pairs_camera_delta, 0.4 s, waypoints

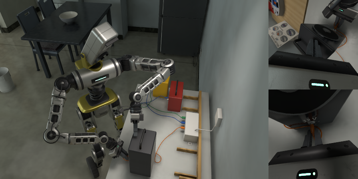R -44 422 1383, 67 65 35, -25 65 -72, 10. L 7 251 1238, 0 100 2, 8 -2 100, 3. Base. Camera 1274, -3 -75 -66

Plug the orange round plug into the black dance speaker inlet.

R: position x=+9 y=+0 z=-2 rotation rx=+0.0 ry=+0.0 rz=-0.6 grip=-10 | L: position x=+0 y=+14 z=+7 rotation rx=+0.5 ry=-0.1 rz=+0.1 grip=+4 | base forward=+0 left=+0 turn_left=+0.0
